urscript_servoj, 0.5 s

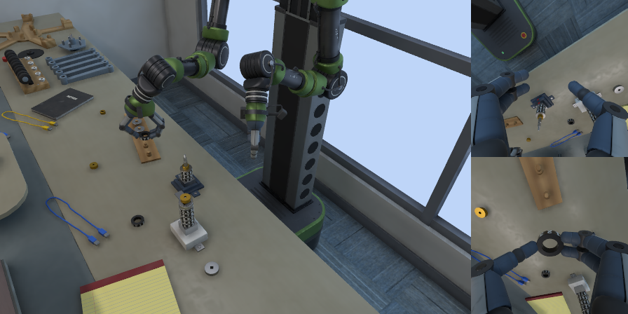R joints -30 17 93 -32 -84 -129, 561 -11 134, 0 -1 -100, -90 43 -1, 30, tips 0 -24 130, 12 23 130, -12 23 130. L joints 1 -20 141 -29 -92 -138, 345 281 181, 0 -1 -100, 62 78 -1, 60, tips 0 38 141, 12 -39 144, -12 -38 143. Torso joints 637. Base. Camera 908 948 848, -46 -62 -63, -81 59 1
servoj([-0.5263, 0.2902, 1.6162, -0.5667, -1.4741, -2.2470]) # right
rq_move(194) # right
set_thumb([0.000, -0.024, 0.130]) # right
set_index([0.012, 0.023, 0.130]) # right
set_middle([-0.012, 0.023, 0.130]) # right
servoj([0.0262, -0.3519, 2.4570, -0.5087, -1.6090, -2.4150]) # left
rq_move(134) # left
set_thumb([0.000, 0.038, 0.141]) # left
set_index([0.012, -0.039, 0.144]) # left
set_middle([-0.012, -0.038, 0.143]) # left
set_torso([0.637])
set_base([0.000, 0.000, 0.0000])

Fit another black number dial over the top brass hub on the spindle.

servoj([-0.7824, 0.3986, 1.4818, -0.5944, -1.5058, -2.1521]) # right
rq_move(223) # right
set_thumb([0.000, -0.019, 0.127]) # right
set_index([0.012, 0.017, 0.128]) # right
set_middle([-0.012, 0.019, 0.129]) # right
servoj([0.1001, -0.4155, 2.4704, -0.5209, -1.5663, -2.3928]) # left
rq_move(130) # left
set_thumb([0.000, 0.041, 0.139]) # left
set_index([0.012, -0.039, 0.140]) # left
set_middle([-0.012, -0.039, 0.140]) # left
set_base([0.000, 0.000, -0.0002])
